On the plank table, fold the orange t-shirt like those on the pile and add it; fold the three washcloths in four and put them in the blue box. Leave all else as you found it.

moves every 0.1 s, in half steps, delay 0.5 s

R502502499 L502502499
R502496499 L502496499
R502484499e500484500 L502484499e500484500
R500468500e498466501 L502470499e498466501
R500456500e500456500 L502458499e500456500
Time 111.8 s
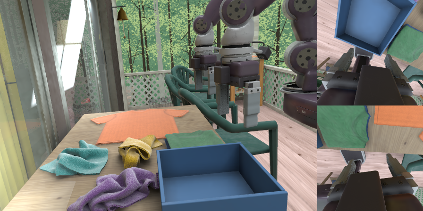C515 R541550470499600501469499595094e592448453 L543548383499600500470500595094e602458367

R502448499e506456499 L502448499e504456500
R502452499e506456499 L500452500e502458499
R502462499e498460501 L502462499e498460501
R502464499e498460501 L500464500e498460501
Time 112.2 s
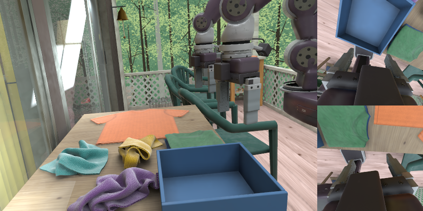C515 R541547470499600500470499595094e592447453 L543545383499600500470500595094e602457366

R502460499e500458500 L500460500e500458500
R502460499e500458500 L502460499e500458500
R502462499e498460501 L502462499e500458500
R502474499e492462502 L502474499e497464502
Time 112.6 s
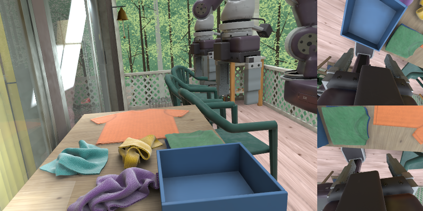C515 R541537470499600501470499595094e593437453 L543534383499600500470500595094e602447366

R500486500e492476502 L502486499e497478502
R500498500
hold
hold
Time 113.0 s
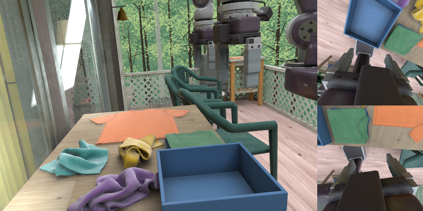C515 R541528470499600501470499595094e593428453 L543526383499600500470500595094e602438366

hold
hold
B500497499
B501489496
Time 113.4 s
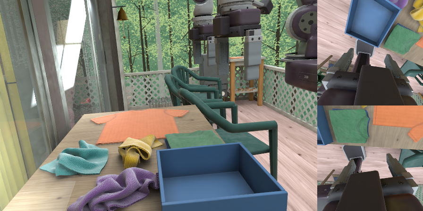C515 R540526470499600500470499595094e591423453 L543523383499600500470500595094e601433367

B502480493
B502472490
B502464487
B502456484
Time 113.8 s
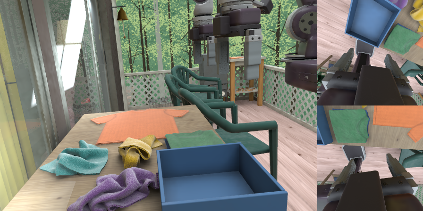C515 R540525471499600501470499595094e591423453 L543523383499600500470500595094e602433367

B503449482
L500502504 B503444481
B504439479
B504436477
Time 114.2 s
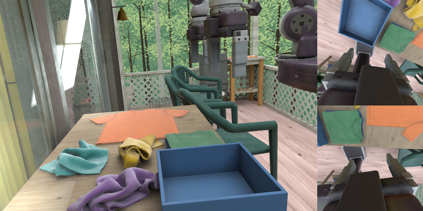C515 R538525482499600501472499596094e589423461 L538523394499600500472499596094e598433374

B503434477
B503433476
B504433476
B504435477
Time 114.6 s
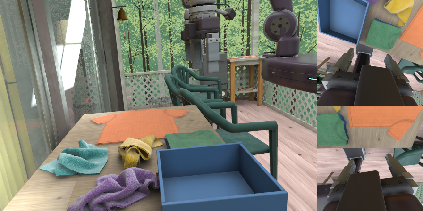C515 R535525509499600501477499597094e585423484 L530523421499600500477499597094e589433397

B503438478
B503442479
B503447481
B503453484
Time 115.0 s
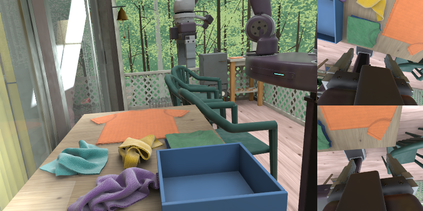C515 R533525544499600501484499599094e581423515 L522523457499600500484500599094e579433428

B503460486
B502467488
B502475491
B501484495
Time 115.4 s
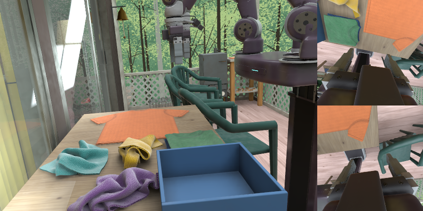C515 R533525576499600500491500600094e579423545 L517523490499600500491500600094e571433458

hold
hold
hold
R502500499
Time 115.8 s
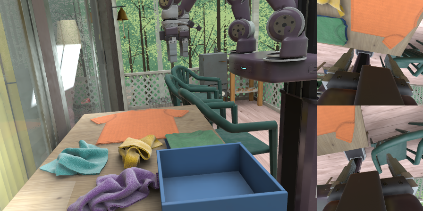C515 R534526596500600500495500600094e579423565 L514523511499600500495500600094e567433478

hold
hold
hold
hold
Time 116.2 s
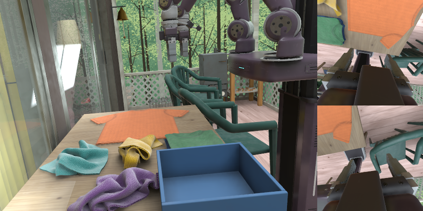C515 R535525599499600501495499600094e579423569 L514523513499600500496500600094e567433483

R500526481499500503494 L502526485499500503494
R499550463500500507488 L504552472500500507488
R499558456500500507500 L505562466500500507500
R499558456500500507494 L504560465500500507494
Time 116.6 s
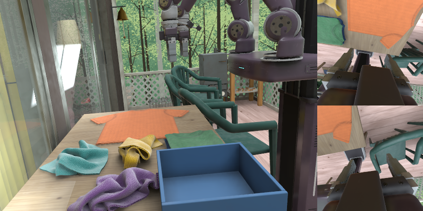C515 R535525599500600501495499600094e580423569 L514523514499600500496500600094e567433483

R500558458501500509500 L502560466500500507500
R498558459499498510494 L503560467501500509494
R499558456498498508500 L505560466499500510500
R499558456498500508494 L505558466498498508494
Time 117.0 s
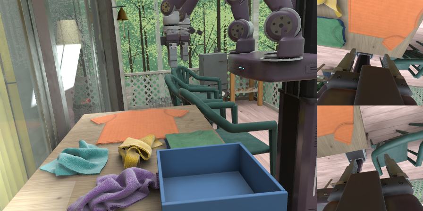C515 R534532594497600500495499600082e578424569 L514530510496600500495500600082e566434482

R496558455499500510500 L503560467500498507500
R496558455499500510494 L503560467500500507494
R497556457498500508500 L505560466499500510500
R498556459498498508494 L505560466499500510494
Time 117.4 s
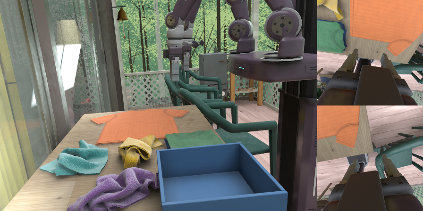C515 R534545585491600500495499600070e572427569 L514543503491600500496499600070e564437481

R500558458499498510500 L505560466498500508500
R499558456499500510494 L503560467500500507494
R499556456498500508500 L502558468501498509500
R498554459500498507500 L502556468500498507500
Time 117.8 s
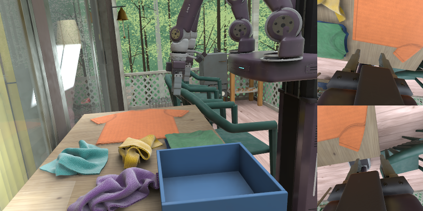C515 R533558575485599500495500600058e565434568 L515556495485599500495500600058e559441480

R499534475500498507500 L504534479499500506500
R498510489e509514495
Re496500500 L500500500
hold
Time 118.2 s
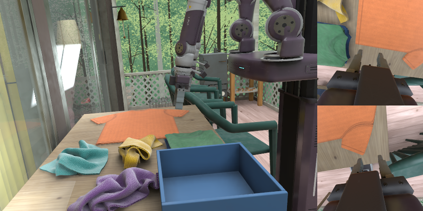C515 R532570566480598499495500600046e568447562 L515569488480598499495500600046e555449479

R498502501
hold
hold
hold
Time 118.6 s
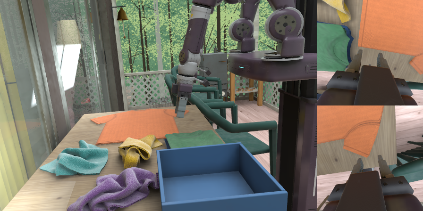C515 R532575562477597499494499600046e571455559 L516575485477597499495500600046e557457476

hold
R499502498501500502494 L502502499500500500494
R498516489499500503500e485506498 L502516492499500503500
R499534475499500506500 L502536480500500504500
R499540472 L502542477500500504500
R498524482 L502522487
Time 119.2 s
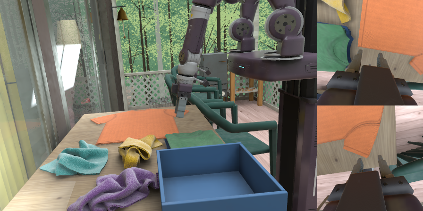C515 R532576562477597499494500600046e571455559 L516575485477597499495500600046e557457476

R501508494501500502500
L500502500
hold
hold
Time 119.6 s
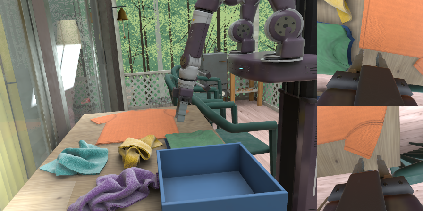C515 R532580559475597499494500600040e570458558 L516580482475597499495500600040e558461475

hold
R494510499 L494510499
R488518496500500500497 L489518497
R487524494 L486522497
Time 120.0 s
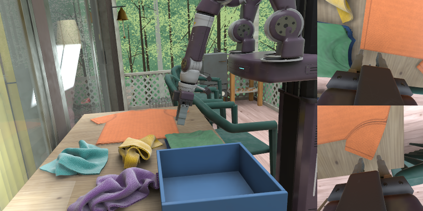C515 R532582558474597499494499600040e571462557 L516582481474597499495500600040e559464474

R487524494501500502500 L487522498
R489522493 L489522497
R490522495 L487522498
R490524495 L486522497
R491522494 L489520497
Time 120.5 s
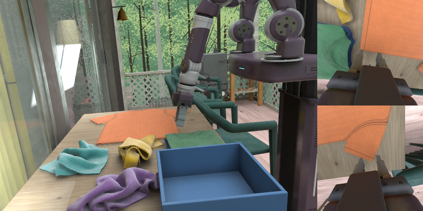C515 R530583557475597499494500600037e569463557 L515584481474597499495500600040e558466474

R495514496 L494512499499500503500
L499504498
R502500499
hold
